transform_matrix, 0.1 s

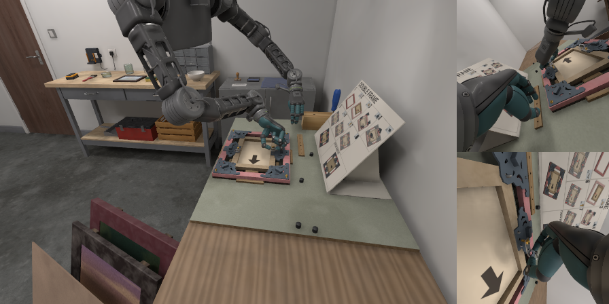R 419 -54 904, 21 -73 -64, 91 39 -15, 8, tips 18 30 107, 18 62 108, 7 45 63, -10 43 56. L 434 198 930, 13 -29 -95, -36 88 -32, 18, tips 15 -31 124, 24 -63 125, 6 -63 125, -10 -40 66. Base. Camera 646 -840 1392, -41 75 -52, 89 45 -5
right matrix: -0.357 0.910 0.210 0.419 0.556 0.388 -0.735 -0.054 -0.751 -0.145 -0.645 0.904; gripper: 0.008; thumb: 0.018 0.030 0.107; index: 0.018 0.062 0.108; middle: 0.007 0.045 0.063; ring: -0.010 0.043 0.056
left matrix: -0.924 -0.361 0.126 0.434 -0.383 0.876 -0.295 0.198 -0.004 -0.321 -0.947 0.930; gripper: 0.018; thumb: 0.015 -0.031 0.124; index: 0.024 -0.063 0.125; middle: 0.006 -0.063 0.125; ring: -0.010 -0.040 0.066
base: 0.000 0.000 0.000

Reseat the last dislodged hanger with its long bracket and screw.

right matrix: -0.352 0.913 0.204 0.419 0.567 0.382 -0.730 -0.054 -0.745 -0.141 -0.652 0.902; gripper: 0.000; thumb: 0.018 0.034 0.105; index: 0.019 0.057 0.106; ring: -0.010 0.042 0.056
left gripper: 0.017; thumb: 0.015 -0.030 0.124; ring: -0.010 -0.041 0.066
